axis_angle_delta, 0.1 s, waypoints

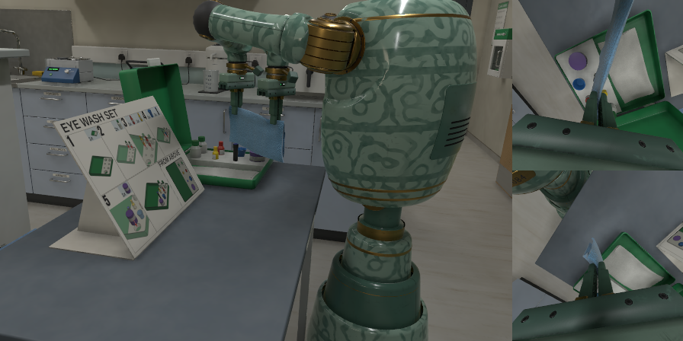R 331 83 1017, 0 -1 -100, 9 100 -1, 5. L 517 67 1018, -1 0 -100, 8 100 0, 5. Base. Camera -502 1025 1249, 66 -69 -30, -71 -70 3

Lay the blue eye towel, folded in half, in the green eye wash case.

right position: 4.7 -1.2 0.2; rotation: 0.03 -0.29 0.96 17.3; gripper: 0.4
left position: 4.4 4.2 0.1; rotation: 0.02 -0.30 0.95 17.4; gripper: 0.3
base: 0.0 0.0 0.0
